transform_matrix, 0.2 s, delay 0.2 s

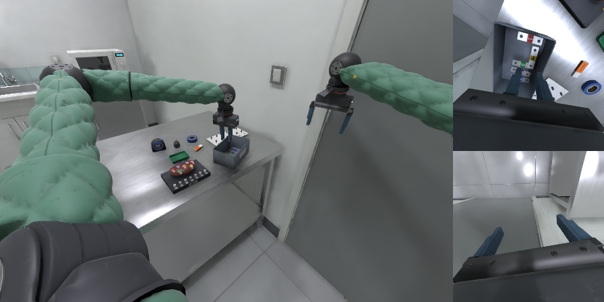R 854 157 234, 0 0 -100, 0 100 0, 110. L 694 525 119, 5 1 -100, -20 98 0, 28. Camera 131 63 529, 64 53 -55, 63 -77 0
right matrix: -1.000 0.001 -0.002 0.854 0.001 1.000 -0.002 0.157 0.002 -0.002 -1.000 0.234; gripper: 0.110
left matrix: -0.978 -0.204 0.054 0.694 -0.203 0.979 0.011 0.525 -0.055 0.000 -0.998 0.119; gripper: 0.028

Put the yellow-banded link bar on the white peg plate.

right matrix: -1.000 0.001 -0.001 0.854 0.001 1.000 -0.001 0.157 0.001 -0.001 -1.000 0.234
left matrix: -0.976 -0.211 0.053 0.694 -0.210 0.978 0.011 0.526 -0.055 0.000 -0.999 0.042
